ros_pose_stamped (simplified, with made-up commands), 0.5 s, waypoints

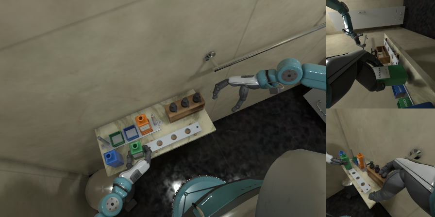R 391 -189 186, -25 59 -77, 92 38 0, 67, tips 15 6 124, 21 88 125, 4 88 125. L 393 188 82, 80 -16 -58, 7 98 -18, 38, tips -1 -19 122, 22 -71 125, 5 -75 126. Base. Camera 192 111 859, 39 -11 -92, -44 -90 -7
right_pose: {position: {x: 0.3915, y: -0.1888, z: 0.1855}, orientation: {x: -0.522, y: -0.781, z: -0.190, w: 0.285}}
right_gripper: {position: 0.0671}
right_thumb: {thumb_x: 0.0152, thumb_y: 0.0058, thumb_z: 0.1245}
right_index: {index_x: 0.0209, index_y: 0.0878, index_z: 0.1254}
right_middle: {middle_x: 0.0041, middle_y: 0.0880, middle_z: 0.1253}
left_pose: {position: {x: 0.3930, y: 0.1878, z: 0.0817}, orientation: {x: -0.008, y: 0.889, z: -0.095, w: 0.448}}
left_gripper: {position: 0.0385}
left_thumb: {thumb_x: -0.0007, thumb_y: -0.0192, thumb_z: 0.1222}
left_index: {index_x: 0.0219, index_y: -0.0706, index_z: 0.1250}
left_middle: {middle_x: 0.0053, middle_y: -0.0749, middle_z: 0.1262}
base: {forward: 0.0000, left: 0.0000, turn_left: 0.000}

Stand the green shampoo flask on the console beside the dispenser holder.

right_pose: {position: {x: 0.3912, y: -0.1889, z: 0.1855}, orientation: {x: -0.522, y: -0.781, z: -0.190, w: 0.285}}
right_gripper: {position: 0.0669}
right_thumb: {thumb_x: 0.0147, thumb_y: 0.0062, thumb_z: 0.1241}
right_index: {index_x: 0.0208, index_y: 0.0880, index_z: 0.1254}
left_pose: {position: {x: 0.3918, y: 0.1914, z: 0.0724}, orientation: {x: -0.036, y: 0.886, z: -0.131, w: 0.443}}
left_gripper: {position: 0.0236}
left_thumb: {thumb_x: 0.0050, thumb_y: -0.0418, thumb_z: 0.1176}
left_index: {index_x: 0.0205, index_y: -0.0571, index_z: 0.1217}
left_middle: {middle_x: 0.0050, middle_y: -0.0655, middle_z: 0.1236}
base: {forward: 0.0002, left: 0.0002, turn_left: 0.000}
